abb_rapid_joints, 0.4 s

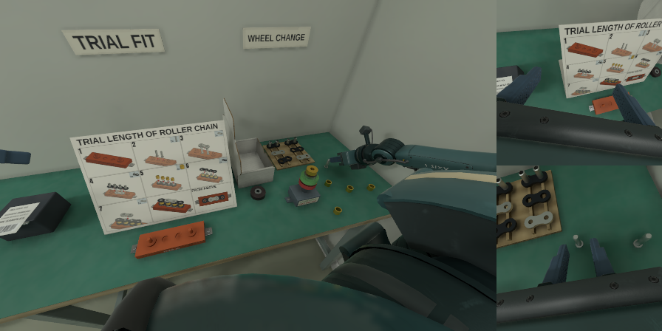R joints 88 108 -112 103 -117 23 27, 385 -610 76, 68 -19 -70, -26 -97 1, 33. L joints 109 69 -88 110 -80 61 6, 512 244 333, 56 -43 -71, -61 -80 1, 110. Torso joints 396. Base. Head -29 42. Camera 103 -40 510, 65 -35 -67, -48 -88 0
T_ROB_R: MoveAbsJ [87.8,108.0,-112.4,102.8,-116.6,22.7,27.2], vmax, fine, tool0;
T_ROB_R: g_MoveTo 33.2;
T_ROB_L: MoveAbsJ [109.3,69.5,-88.4,109.8,-80.3,61.3,5.6], vmax, fine, tool0;
T_ROB_L: g_MoveTo 110.0;
Set_torso [395.5];
Set_base [0.0,0.0,0.0];
Set_head [-28.6,42.1];

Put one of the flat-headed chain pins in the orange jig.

T_ROB_R: MoveAbsJ [88.4,102.7,-116.1,98.3,-119.3,19.5,32.3], vmax, fine, tool0;
Set_base [-0.1,0.1,0.0];
Set_head [-28.5,42.1];
